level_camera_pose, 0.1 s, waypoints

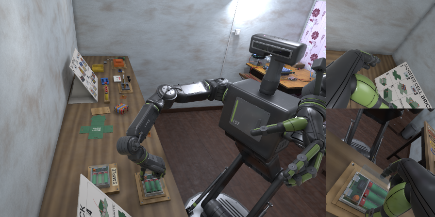R 17 690 615, 0 100 0, 96 0 26, 49, tips 16 2 125, 16 88 126, 6 45 62, -10 43 56, -22 42 51. L 249 281 334, -87 48 -14, -21 -10 97, 96, tips 15 12 123, 21 -106 124, 4 -106 125, -13 -107 122, -28 -104 102. Base. Camera 755, 4 51 86, 100 -8 0
R504673404500600500596500526049t500500500i500500500m500500500r500500500l500500500 L562570333413548486479490597096t500500500i500500500m500500500r500500500l500500500 B500500500

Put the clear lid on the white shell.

R504677404500600498597501525034t501520500i500481499r501499501
